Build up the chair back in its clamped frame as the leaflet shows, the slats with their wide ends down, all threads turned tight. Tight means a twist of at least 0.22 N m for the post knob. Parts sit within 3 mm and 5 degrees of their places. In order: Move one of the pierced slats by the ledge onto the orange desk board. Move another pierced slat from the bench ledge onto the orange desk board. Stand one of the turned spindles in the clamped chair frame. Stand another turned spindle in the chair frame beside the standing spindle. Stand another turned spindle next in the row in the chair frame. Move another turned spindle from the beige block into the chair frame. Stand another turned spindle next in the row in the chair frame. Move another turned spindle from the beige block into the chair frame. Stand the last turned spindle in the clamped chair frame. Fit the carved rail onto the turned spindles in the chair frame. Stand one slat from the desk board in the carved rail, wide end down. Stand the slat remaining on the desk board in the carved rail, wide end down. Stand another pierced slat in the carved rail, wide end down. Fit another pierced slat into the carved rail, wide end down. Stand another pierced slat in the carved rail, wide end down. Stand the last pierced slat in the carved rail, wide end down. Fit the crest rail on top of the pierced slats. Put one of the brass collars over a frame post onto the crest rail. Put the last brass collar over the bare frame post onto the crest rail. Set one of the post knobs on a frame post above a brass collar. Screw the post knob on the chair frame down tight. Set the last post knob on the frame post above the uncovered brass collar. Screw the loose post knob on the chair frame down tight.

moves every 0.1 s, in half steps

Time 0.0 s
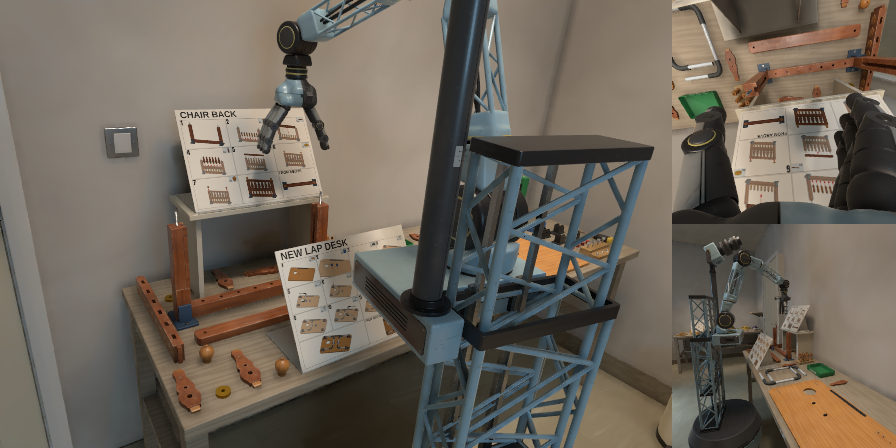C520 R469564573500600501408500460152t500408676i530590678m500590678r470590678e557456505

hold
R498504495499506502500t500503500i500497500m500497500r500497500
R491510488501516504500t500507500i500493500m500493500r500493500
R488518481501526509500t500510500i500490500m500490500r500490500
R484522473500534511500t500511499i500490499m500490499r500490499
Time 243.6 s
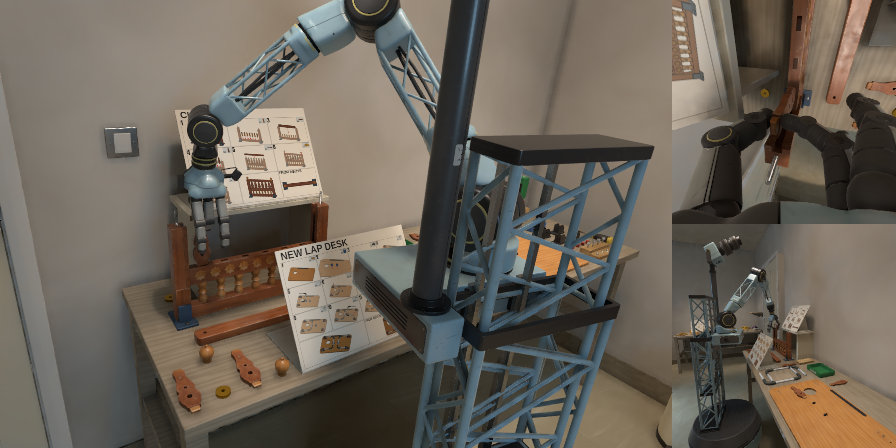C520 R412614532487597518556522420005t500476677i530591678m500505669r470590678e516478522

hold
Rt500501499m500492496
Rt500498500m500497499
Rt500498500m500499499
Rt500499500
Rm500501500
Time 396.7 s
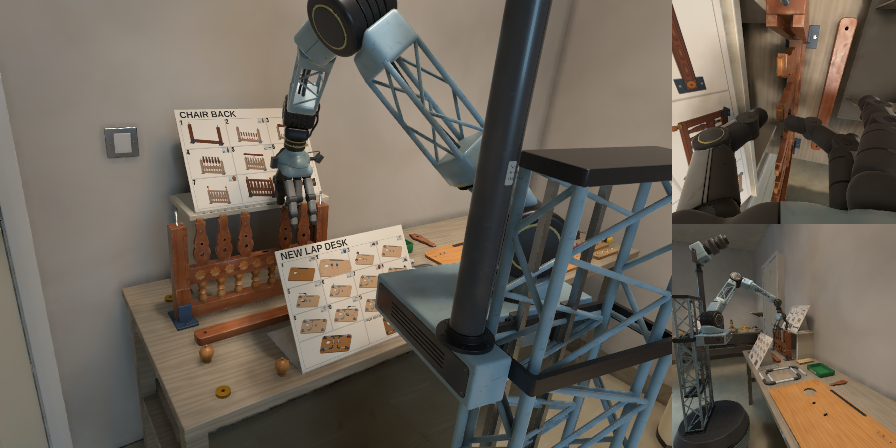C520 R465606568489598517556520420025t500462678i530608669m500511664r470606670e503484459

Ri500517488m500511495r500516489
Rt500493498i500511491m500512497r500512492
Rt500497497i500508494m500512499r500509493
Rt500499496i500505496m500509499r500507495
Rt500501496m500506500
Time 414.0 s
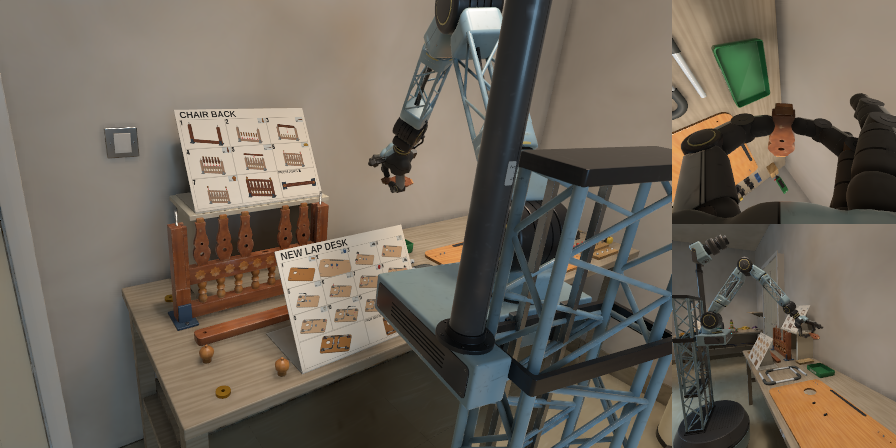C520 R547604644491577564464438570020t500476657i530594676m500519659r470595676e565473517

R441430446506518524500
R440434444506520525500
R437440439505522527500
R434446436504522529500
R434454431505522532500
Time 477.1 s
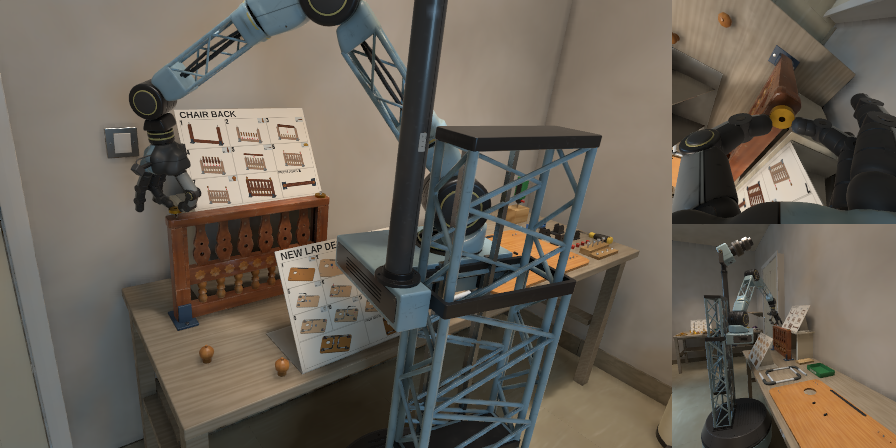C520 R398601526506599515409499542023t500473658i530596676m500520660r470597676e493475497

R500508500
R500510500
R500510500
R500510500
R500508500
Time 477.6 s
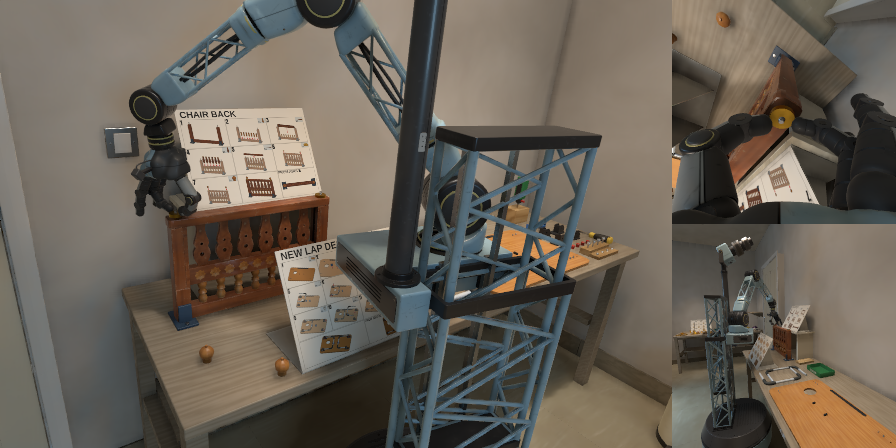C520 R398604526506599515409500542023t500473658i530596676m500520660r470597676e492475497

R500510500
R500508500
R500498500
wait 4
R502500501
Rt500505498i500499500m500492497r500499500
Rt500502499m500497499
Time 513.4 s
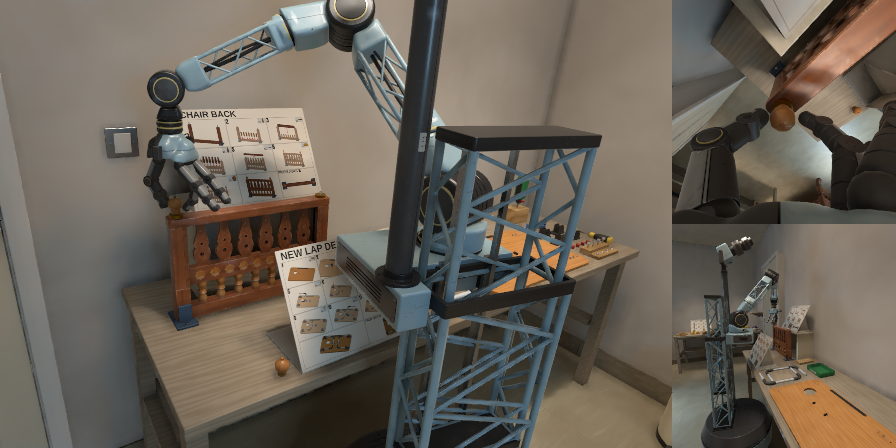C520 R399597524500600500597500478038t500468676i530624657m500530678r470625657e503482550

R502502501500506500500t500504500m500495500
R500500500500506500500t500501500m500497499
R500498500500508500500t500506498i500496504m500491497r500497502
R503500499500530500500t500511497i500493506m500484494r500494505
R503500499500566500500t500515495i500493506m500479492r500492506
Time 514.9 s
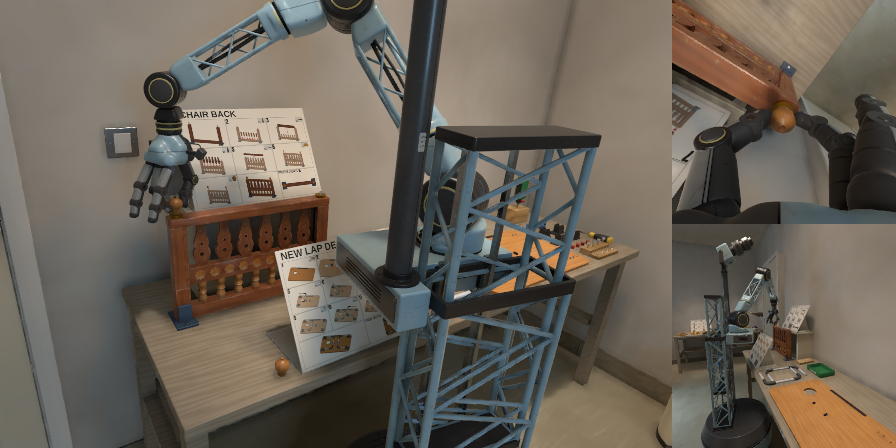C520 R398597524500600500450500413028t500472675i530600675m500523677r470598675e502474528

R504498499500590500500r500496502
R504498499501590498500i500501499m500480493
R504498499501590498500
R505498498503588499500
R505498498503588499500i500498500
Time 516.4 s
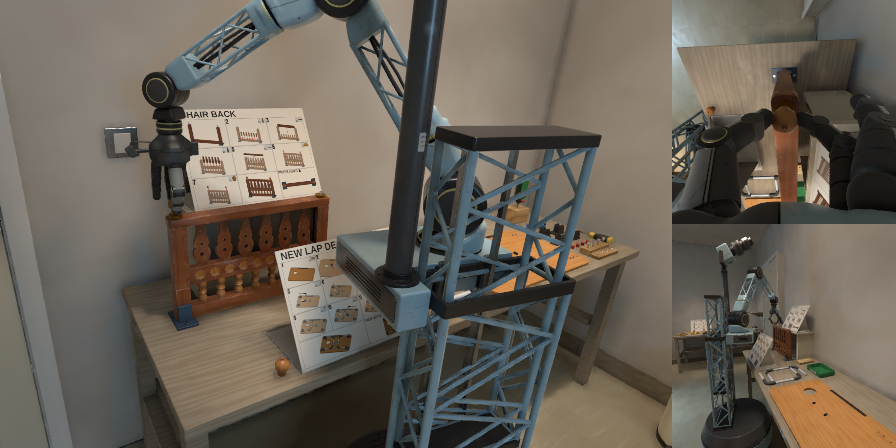C520 R398597524500600501451499587028t500474675i530595676m500525677r470594677e499471508

hold
R502498501500500500500
hold
Rt500512496m500477492
hold
R502500501500500500500
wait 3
Rt500511496m500478492
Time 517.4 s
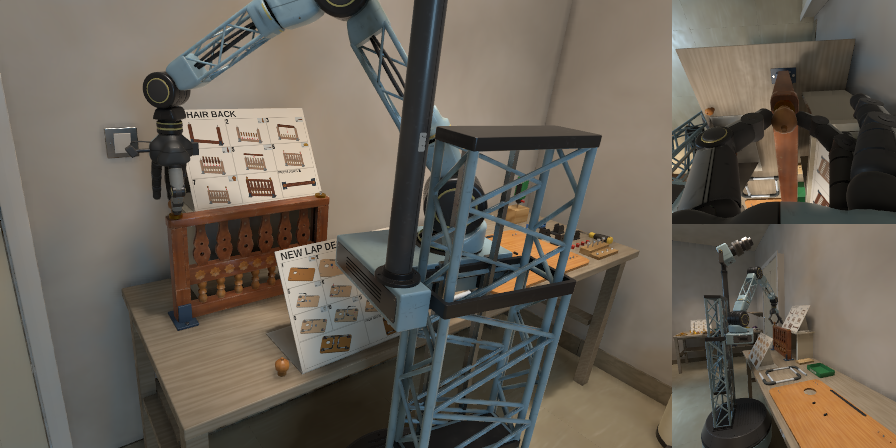C520 R398597525499600501452498588028t500473675i530595676m500524677r470594677e499471508

R503500499498496499500t500505498m500489497
R505500498499492497500t500501500m500499500
R506500496499490497500t500499500m500501500
R505500498498486499500
R503500499500458500500t500498500m500499499
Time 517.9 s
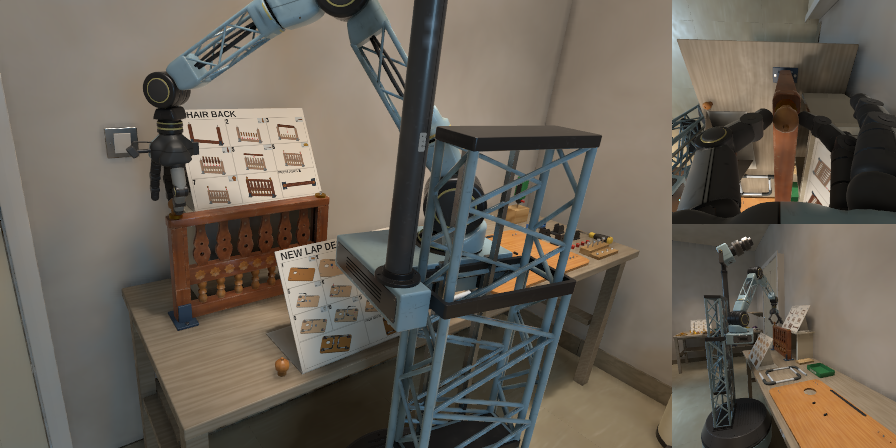C520 R399597524500600500442500582032t500472675i530595676m500528678r470594677e499471509

R500500500500428500500t500498500m500499499
R501498498500414500500t500495500i500504498m500503499r500504498
R502498501500410500500i500516491m500503500r500516491
R502498501498410499500t500496500i500517491m500504500r500517491
R500500500498412499500t500497501i500516490r500516490
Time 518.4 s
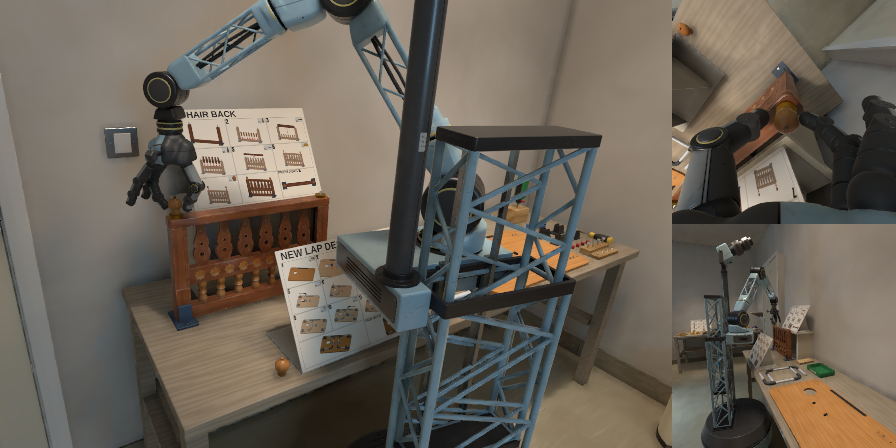C520 R399597524501600500401500513041t500467675i530609669m500532678r470609669e501471516

R499500502499412502500i500515489m500501501r500515489
R500500500499412502500i500512490r500513490
R502500501500412500500i500510492r500510492
R500500500500410500500m500499500
R500500500500410500500
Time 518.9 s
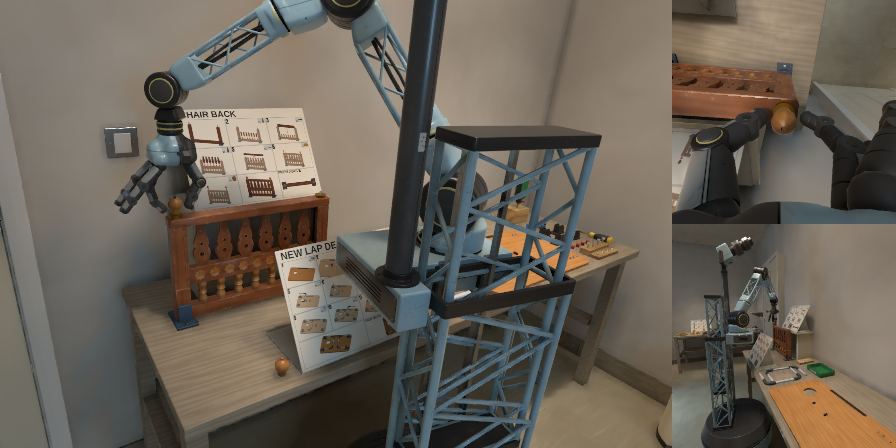C520 R399597524500600501425500434043t500466676i530625657m500532678r470624658e502472524

R502498501500408500500r500501499
R500498500498408499500
R500500500498408499500
R499500502500408500500
R502500501500408500500
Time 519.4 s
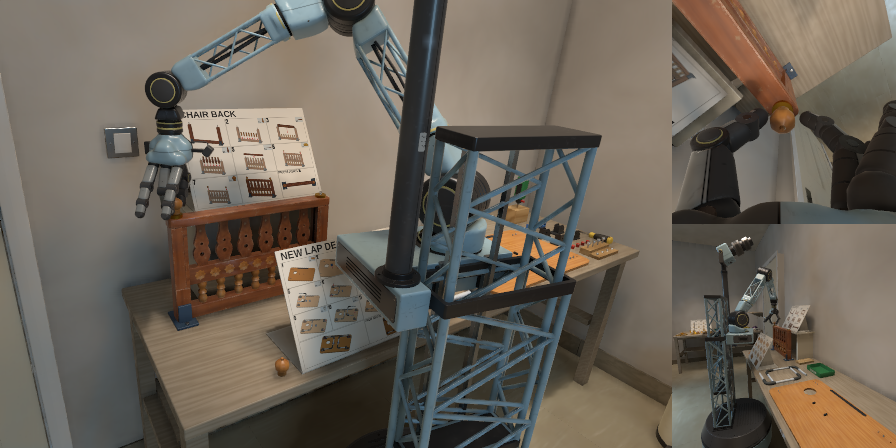C520 R399597524500600501503501400043t500466676i530625657m500532678r470624657e503475533

R502498501500408500500
R502500501500408500500
R500500500500408500500
R500500500500408500500
R500500500498408499500
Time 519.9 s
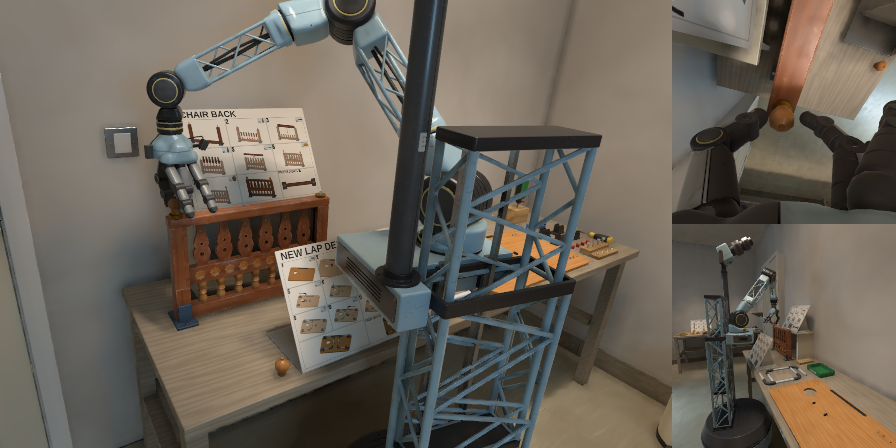C520 R399597524500600501579500439043t500466676i530625657m500532678r470624657e503479543

R500500500498410499500
R500500500500434500500
R500498500500470500500
hold
hold
Rt500501500m500499500
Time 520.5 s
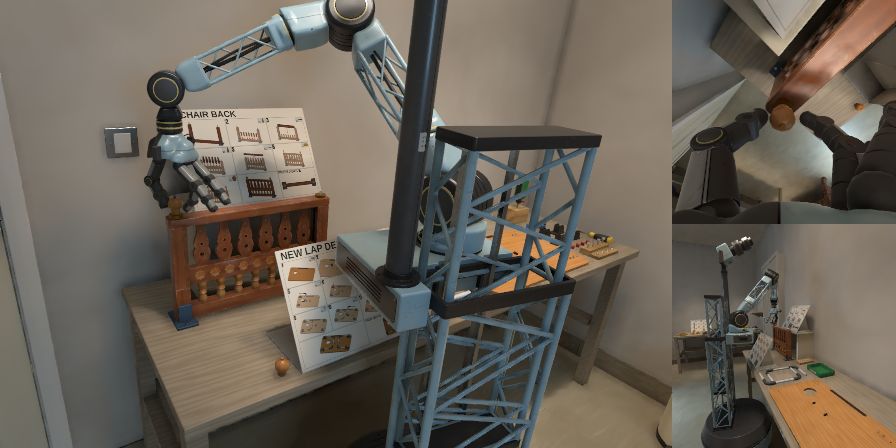C520 R399597524500600500596500474043t500466676i530625657m500532678r470624657e503482549

R501502498500502500500t500505500m500496500
R501502498500504500500t500506500m500495500
R500502500500506500500t500506500m500495500
R502500501500506500500t500501500m500495500
R502500501500506500500t500503499i500499501m500496499
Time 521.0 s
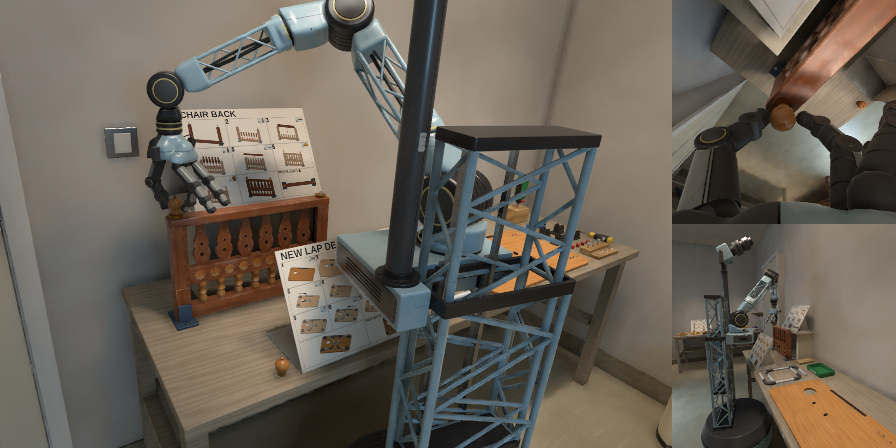C520 R399597524500600500595500470033t500470676i530625657m500527678r470624657e503482549

R502500501500514500500t500508498i500495504m500490497r500495504
R502500501500544500500t500514496i500493506m500483494r500493506
R502498501500576500500t500516494i500493506m500480492r500492506
R503498499500592500500i500492506r500492506
R503498499502594501500t500518494i500492506m500480492r500492506
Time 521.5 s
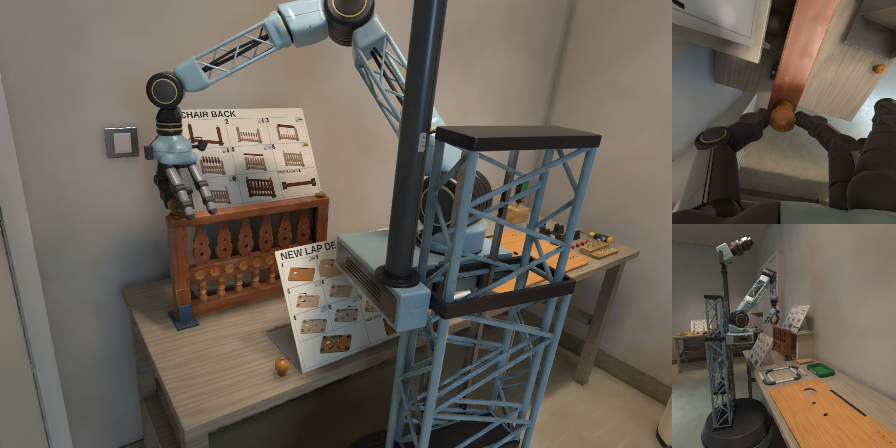C520 R399598524500600500569500428028t500471676i530617663m500522677r470616664e503479543

R503496499502594501500i500492506m500480493r500492505
R503496499500594500500i500492505r500492505
R504496499500594500500i500492505r500492505
R504496499500594500500i500492505r500492505
R505498498500594500500i500492505r500492504
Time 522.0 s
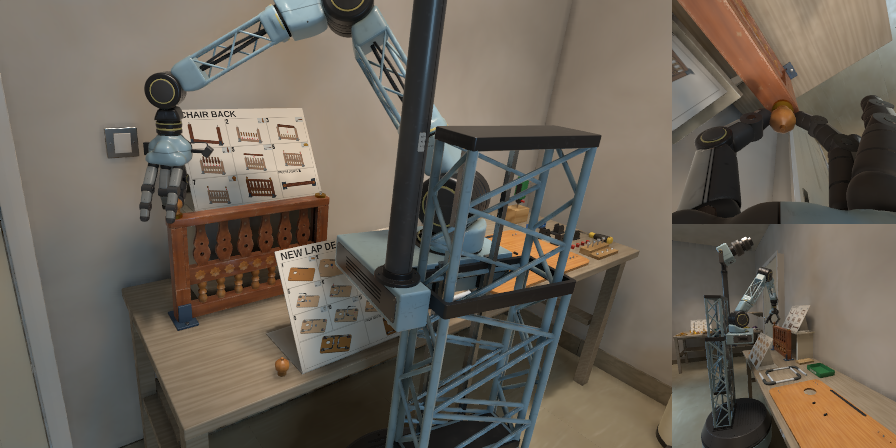C520 R398598524500600500488500401027t500472676i530605671m500523677r470604671e502475533

R505498498500592500500r500491504
R505498498503590499500
R505498498501590498500t500516495i500499500r500495503
R505498498500590500500
R505498498500590500500
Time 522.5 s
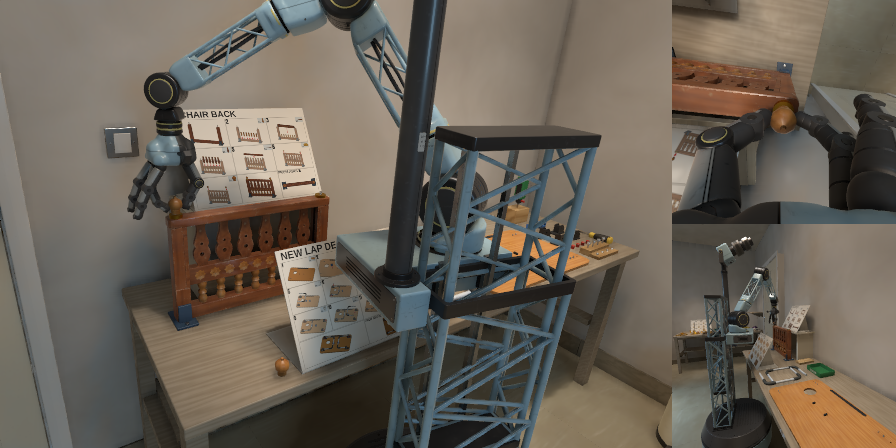C520 R398597524500600500417500444027t500473676i530599675m500524677r470595676e501473524

R504498495501590498500t500514496i500498501m500480493
R504498495501590498500t500513496i500497501m500480493
R504498495501590498500m500481493
R504498495501590498500t500512496i500498501m500481494
R503500497501590498500i500498501m500481494e495496462
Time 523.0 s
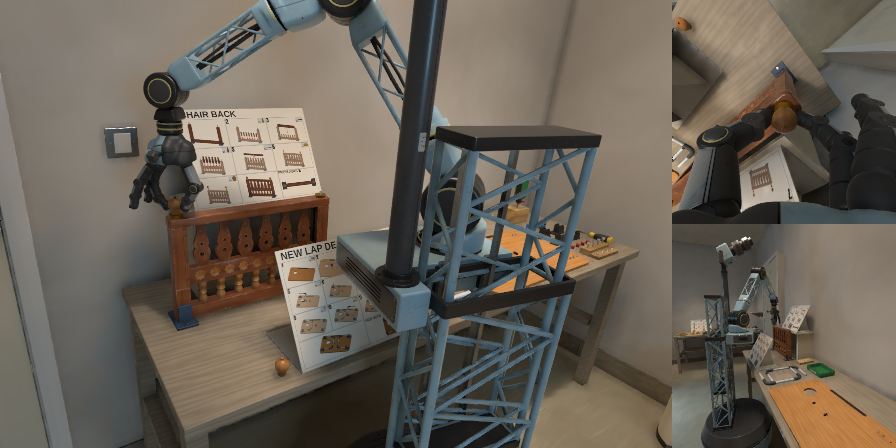C520 R399597524500600500403500526028t500474676i530596676m500525677r470594677e500471516

R503500497500590500500
R504500495500590500500
R503500497501590498500
R503500497501574498500
R503498497501538498500t500510497m500481494
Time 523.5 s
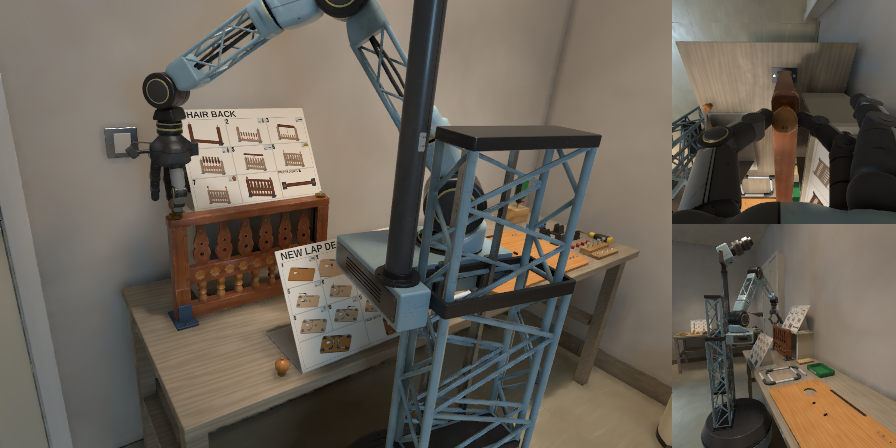C520 R398597524500600501452499588028t500474676i530595677m500525678r470594677e499471508

hold
R503500497498500499500
Rm500482494
hold
R502500501500500500500
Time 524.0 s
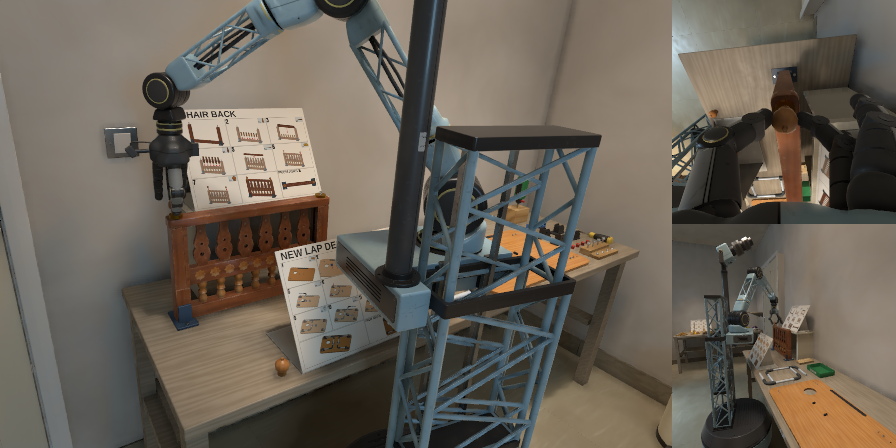C520 R398597524500600501456499590028t500474676i530595677m500525678r470594677e499471507

hold
hold
hold
R500500500500500500500
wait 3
R503500499500496500500t500507498m500486496
R503498497498492499500t500502499m500495499
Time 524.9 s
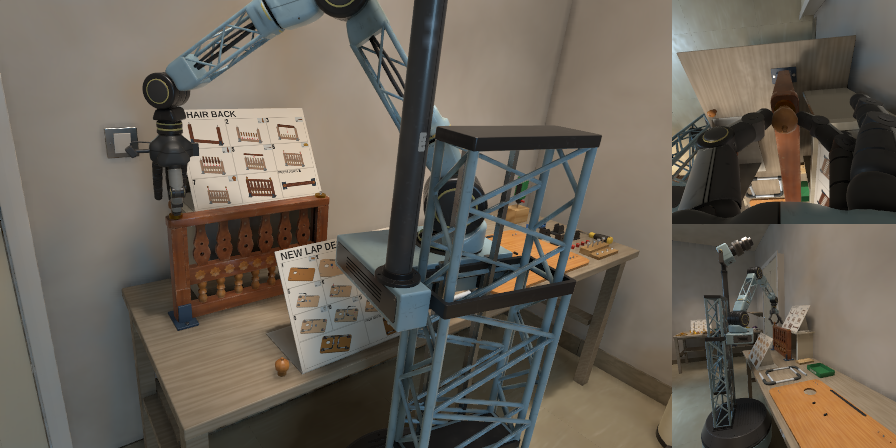C520 R398597524500600501454499589028t500474676i530595677m500525678r470594677e499471507

R504498495498492499500t500499500m500500501
R503500497498488499500m500500499
R503500497500460500500t500499500m500500499
R501500498500428500500t500498500m500499499
R500498500500412500500t500496500m500500499
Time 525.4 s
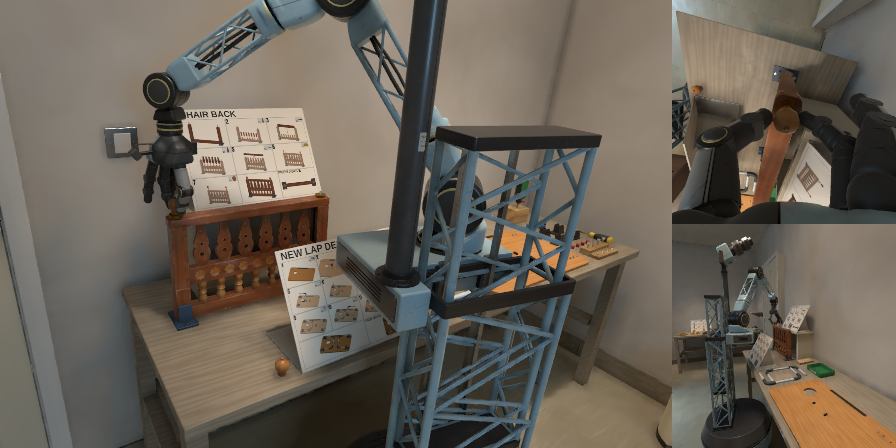C520 R399597524500600501423500564034t500472676i530595677m500529678r470594677e500471510

R500498500500410500500t500493500i500510495m500503500r500510495
R502498501500412500500i500517491m500504500r500519490
R502500501500412500500i500519489m500504500r500520489
R500500500498412499500i500516489m500501500r500516489
R500500500498410499500i500512491r500510492
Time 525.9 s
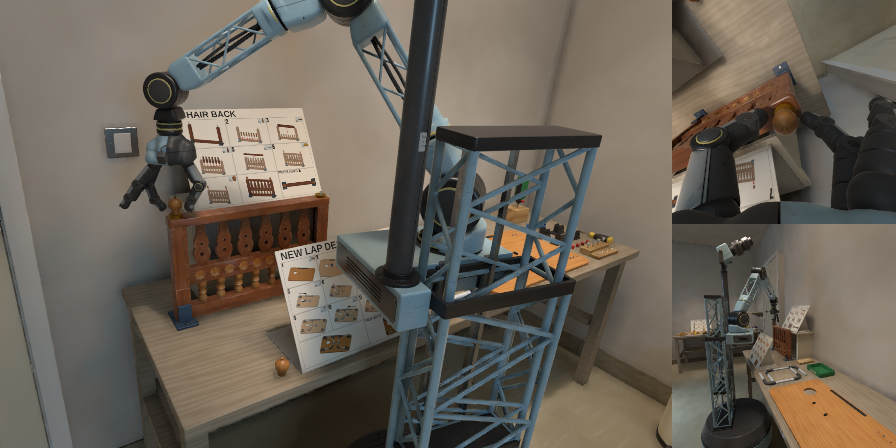C520 R399597524500600500401500485044t500466676i530615665m500533678r470616665e501472518

R499500502500408500500i500510491r500508493
R502500501500408500500i500507494r500507494
R502498501500408500500r500505496
R499498502498408499500
R500498500498408499500i500501499r500501499
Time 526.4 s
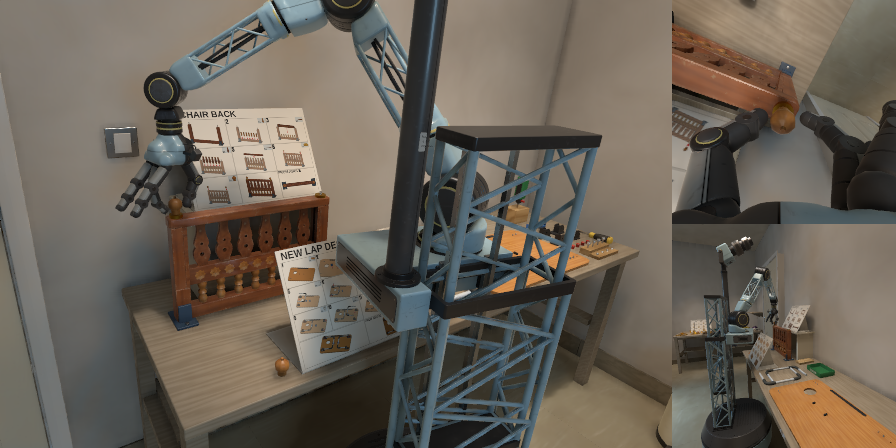C520 R399597524501600500449501414043t500466676i530624657m500532678r470625657e502473527

R500500500500408500500
R502500501499408502500
R502500501499408502500
R499500502500408500500
R500500500500408500500
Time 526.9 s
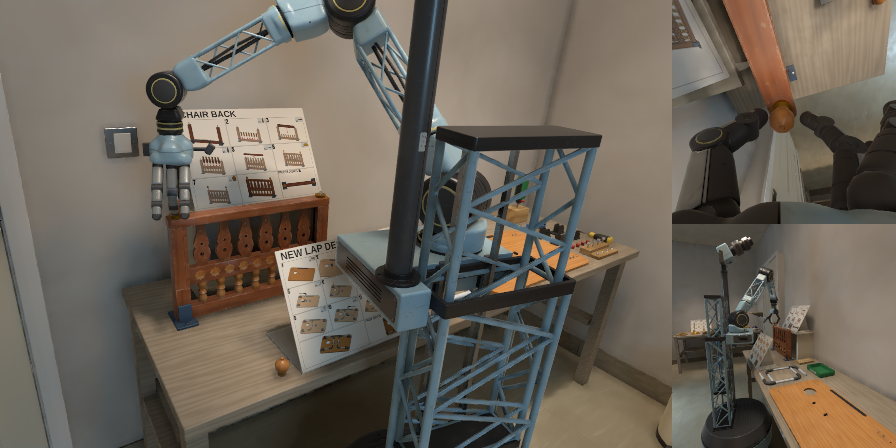C520 R399597524500600501534501406043t500466676i530624657m500532678r470624657e503476536

R500500500498408499500
R502498501498408499500
R500500500500408500500
R500500500500410500500
R500500500500436500500
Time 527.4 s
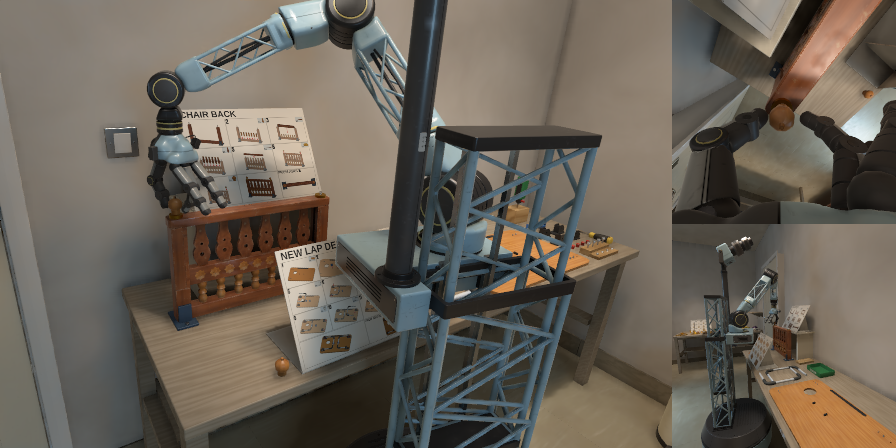C520 R399597524500600500593500463043t500466676i530624657m500532678r470624657e503481547

R499500502500474500500
R501500498
hold
Rt500501500
R502500501500502500500t500504500m500496500
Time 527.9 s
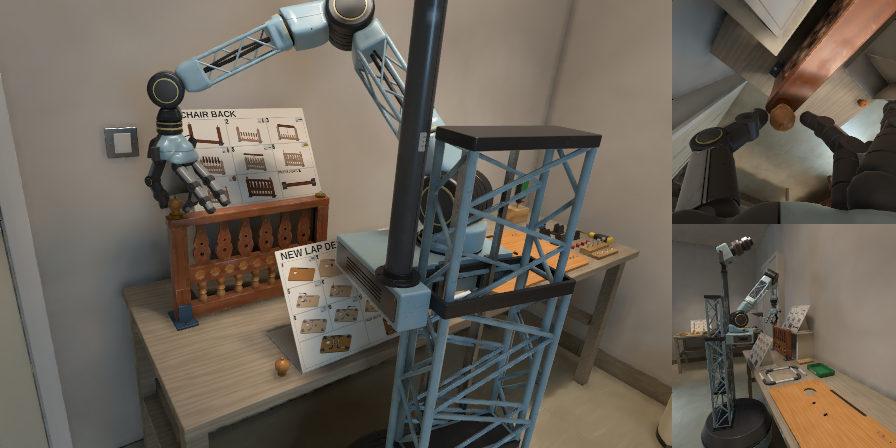C520 R399597524500600500595500468043t500466676i530624657m500532678r470624657e503482549

R502500501500504500500t500505500m500495500
R502500501500504500500t500505500
R500500500500504500500t500500499m500495500
R501500498500506500500t500499500m500495500
R503498499500510500500t500504499i500499501m500496499r500499501
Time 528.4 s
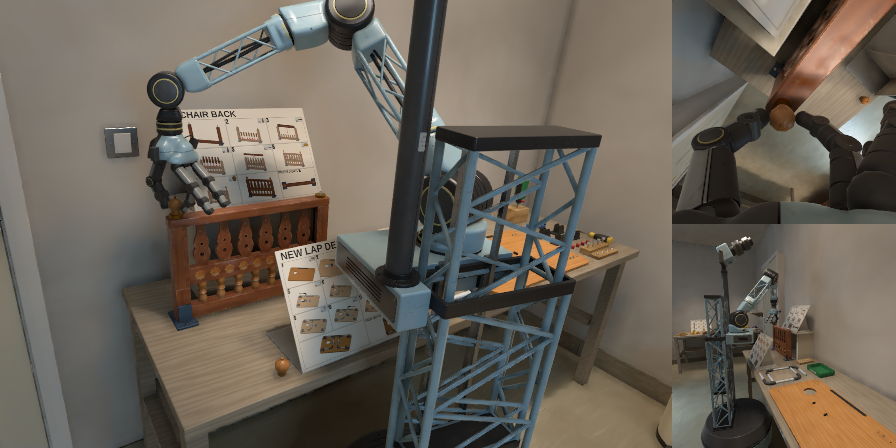C520 R399597524500600500593500464034t500468676i530624657m500525678r470624657e503481548

R502498501500534500500t500509498i500496504m500490497r500494505
R502500501500568500500t500515496i500493506m500483494r500493506
R501500498500590500500t500517495i500492506m500481493r500492506
R501498498500594500500t500517495i500492506m500480493r500492506
R503498499500594500500i500492506r500492506
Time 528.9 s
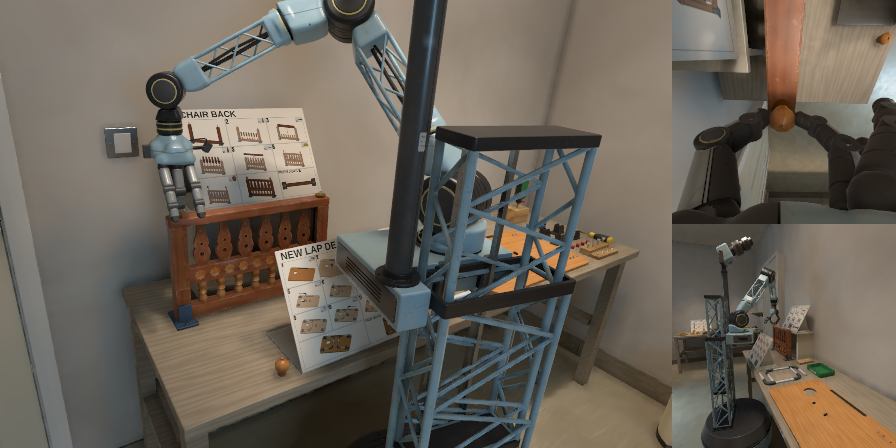C520 R399597524500600500547500412028t500471676i530615664m500522677r470615665e503478541

R503498499500592500500t500517495i500492505r500492505
R503498499500592500500i500492505r500492505
R504498499503590499500i500492505r500492505
R505498498503590499500i500492505m500480492r500492505
R505500498500590500500i500492505r500492505
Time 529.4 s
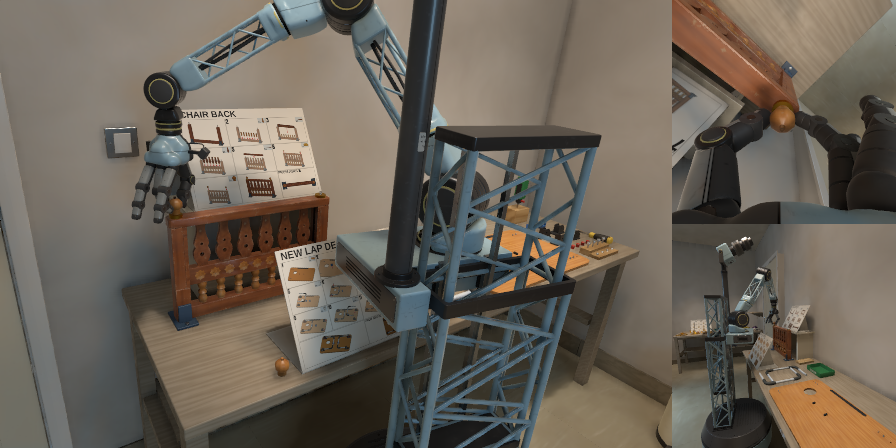C520 R398597524500600500464501407028t500471676i530603672m500522677r470603673e502474531

R505500498500590500500i500491504r500493504
R505498498500590500500
R505500498501590498500t500515495i500495502m500479492
R506500496501590498500
R506500496501590498500
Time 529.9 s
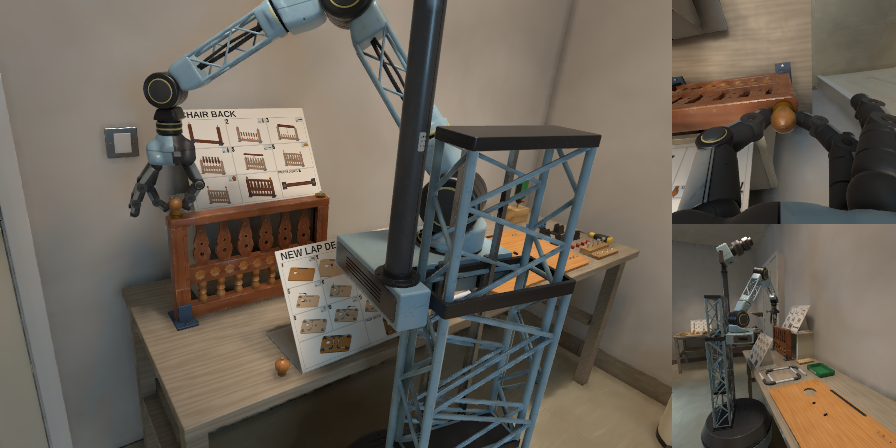C520 R398597524500600500406500466028t500473676i530595676m500524677r470597676e501472523

R506500496500590500500
R506500496500590500500
R504500495501590498500
R504500495501590498500
R504500495501590498500e495498462
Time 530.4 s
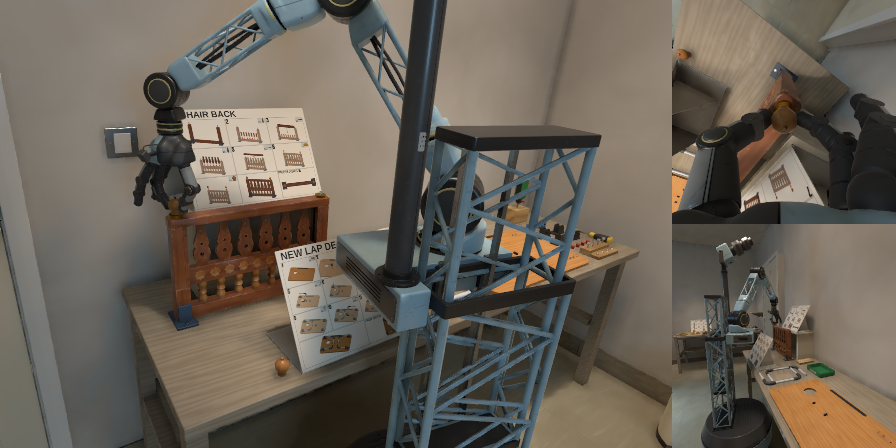C520 R398597524499600501413499549028t500474675i530595676m500525677r470597676e500471515

R504500495501590498500
R504500495499576497500
R504500495498540499500
R504500495500512500500
hold
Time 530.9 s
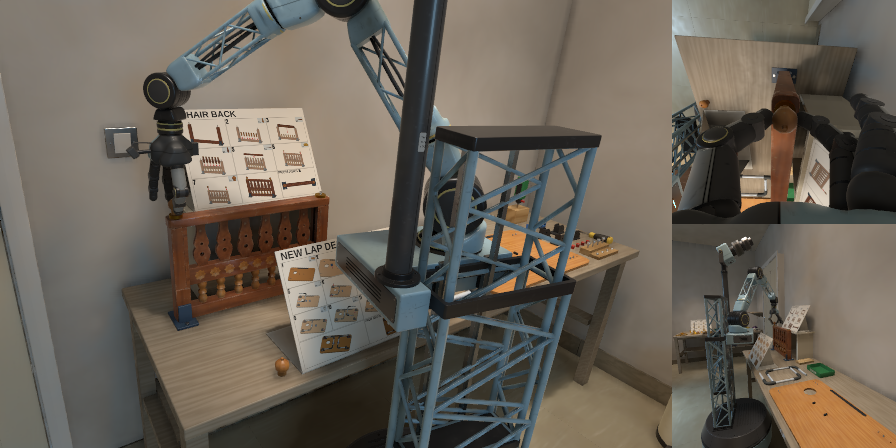C520 R398597524499600501443499582028t500474675i530595676m500525677r470597676e500471509

hold
R500498500500500500500
hold
Rt500512496m500476491r500499500
hold
R503500499t500509497m500483494
R503500497498496499500t500503499m500495499r500501500
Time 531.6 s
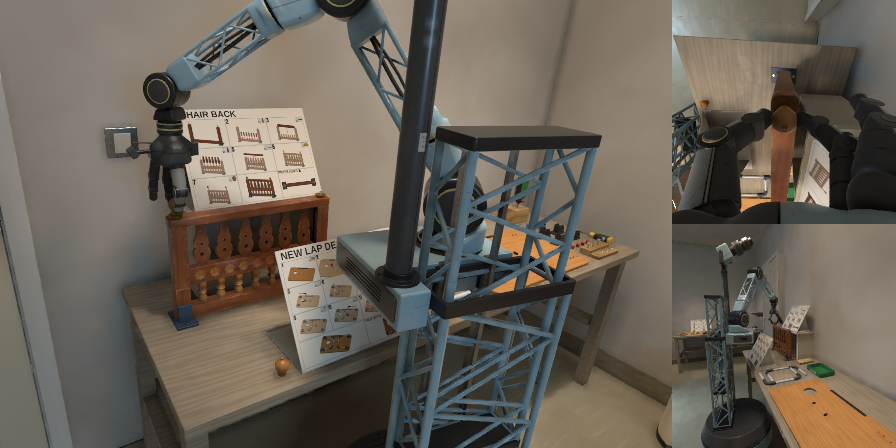C520 R398597524499600501443498582028t500474675i530595676m500525677r470596676e500471509

R504500495499492497500t500499500m500500501
R504500495499490497500m500501500
R503500497498484499500t500498500
R503500499500454500500m500499499
R502498501500426500500t500496500m500500499
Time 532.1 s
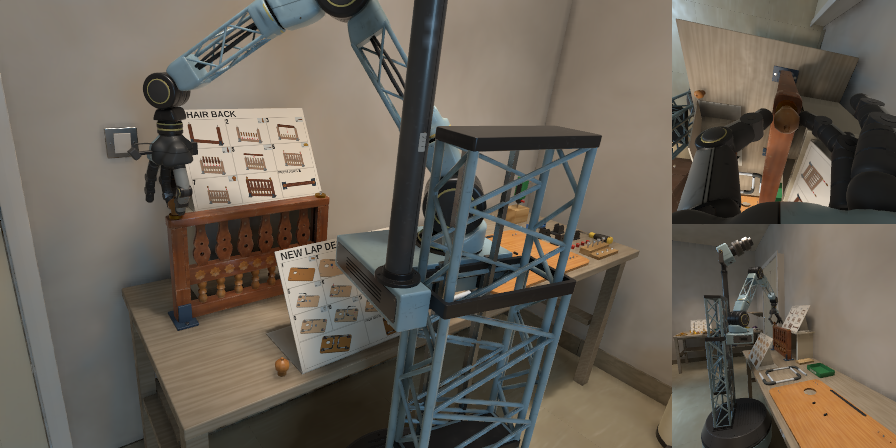C520 R399597524500600501428499569034t500472675i530595676m500530678r470597676e500471510

R501498498500414500500t500494500i500511494m500502499r500510494
R500500500500412500500i500520489m500503499r500518489
R502500501500410500500i500520488m500503500r500520487
R501498503498410499500i500515490m500501500r500515489
R502498501498412499500i500512491m500500501r500511491
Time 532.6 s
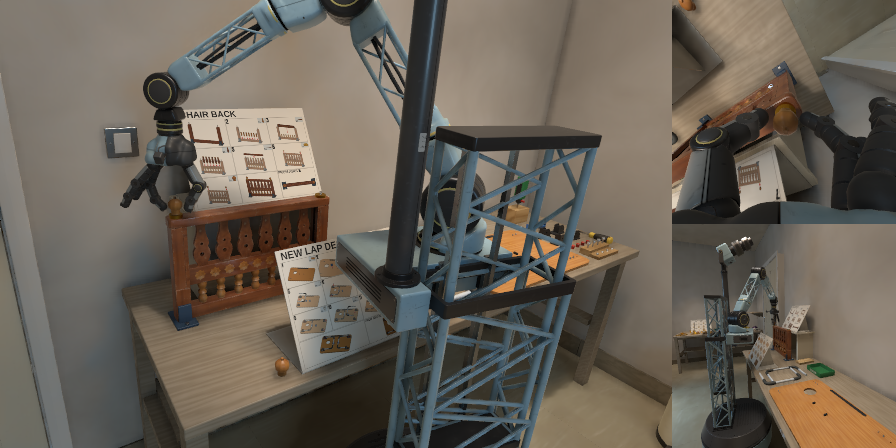C520 R399597524500600501400500493042t500467675i530615664m500532677r470617664e501472518

R500500500500410500500t500499500r500507494
R500500500500408500500i500506495r500505496
R500500500500408500500
R499500502498408499500i500502498
R500500500498408499500
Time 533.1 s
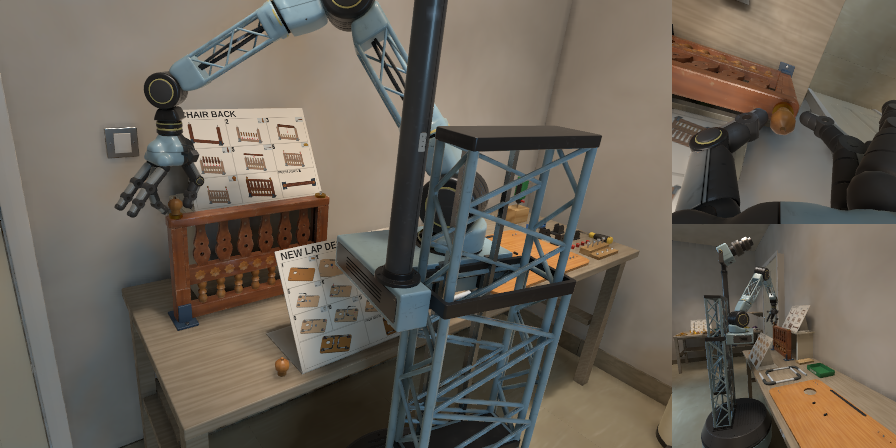C520 R399597524500600501441501419043t500466675i530624657m500532678r470624657e502473527

R502500501500408500500
R502500501499408502500
R500498500499408502500
R499498502500408500500
R500500500500408500500
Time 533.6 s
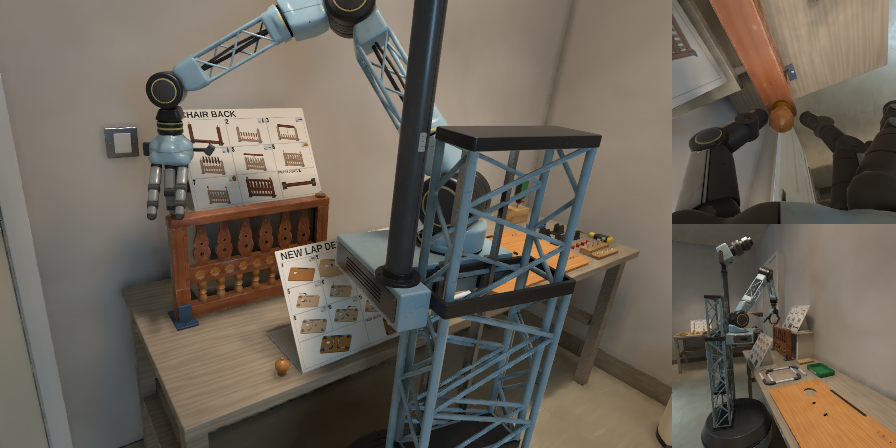C520 R399597524500600501525501403043t500466675i530624657m500532678r470624657e503476536

R500500500498408499500
R502500501500408500500
R502500501500410500500
R500498500500410500500
R499498502500410500500
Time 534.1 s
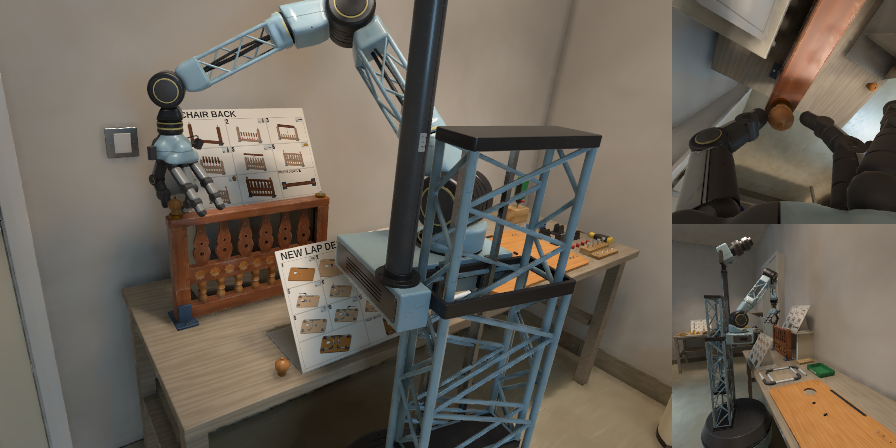C520 R399597524500600501590500457043t500466675i530624657m500532678r470624657e503481547

R500500500500438500500
hold
hold
hold
R501500503m500498500
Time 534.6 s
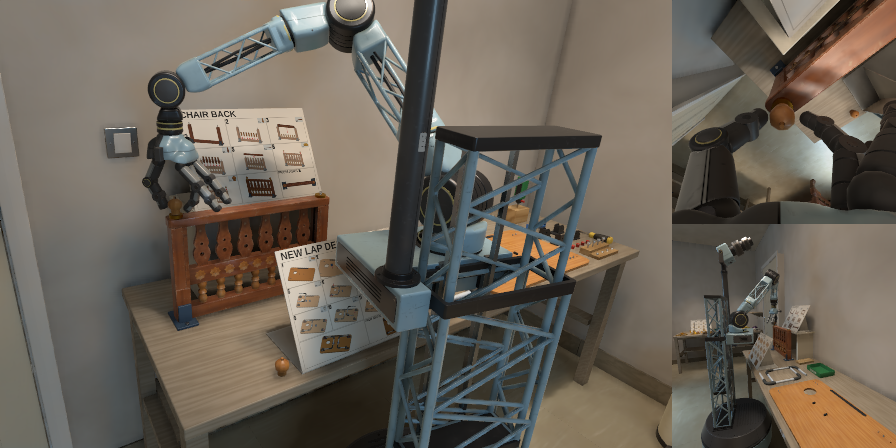C520 R399597524500600501599500483043t500466675i530624657m500532678r470624657e503483550

R501502504500504500500t500504501m500495500
R501502503500506500500m500495500
R500500500500506500500t500504500m500495500
R500498500500506500500t500506500m500495500
R500500500500514500500t500504499i500499501m500495499r500499501
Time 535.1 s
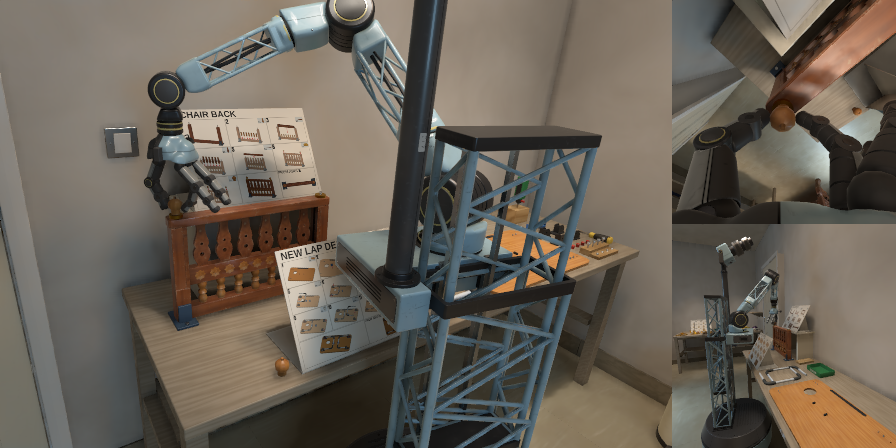C520 R399597524500600501597500478032t500470676i530624657m500525678r470624657e503483550

R502500501500544500500t500509497i500495504m500488496r500495504
R503500499500576500500t500513495i500493506m500480492r500493506
R501498498500592500500t500515495i500492506m500479492r500493506
R501498498500594500500t500516495i500492506m500479492r500492506
R501498498500594500500i500492506r500492506
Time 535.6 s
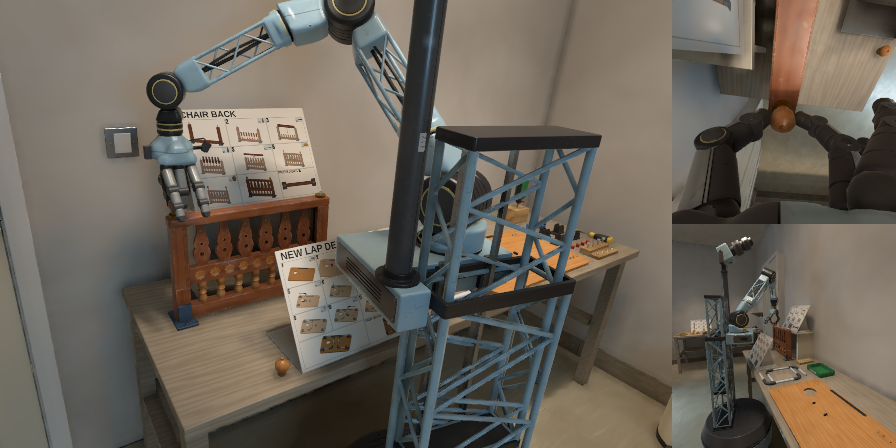C520 R399598524500600500556500417028t500472675i530615664m500523677r470615665e503479542

R503498499500594500500i500492505r500492506
R503498499500592500500i500492505r500492505
R503498499500592500500i500492505r500492505
R503498499500592500500i500492505r500495503
R503498499500592500500i500492504r500494503
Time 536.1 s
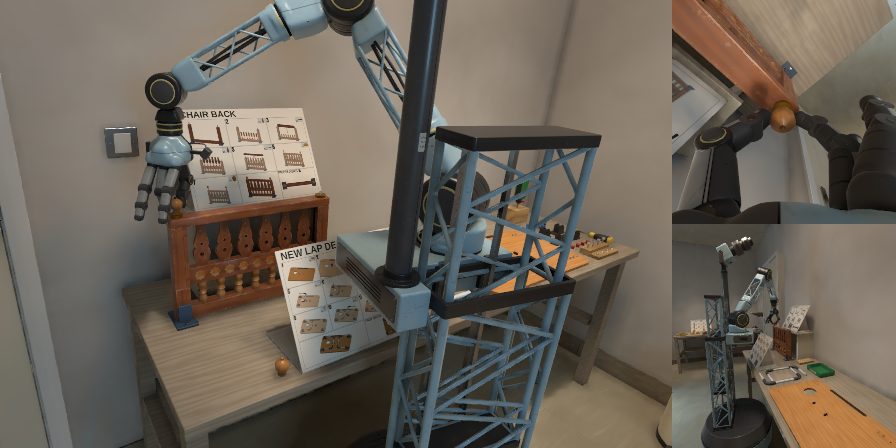C520 R398598524500600500472500404028t500472675i530603672m500523677r470605672e502475532

R504498499501590498500i500492504
R504498499501590498500i500493504r500496502
R504498499500590500500r500496502
R504498499500588500500
R505498498501588498500
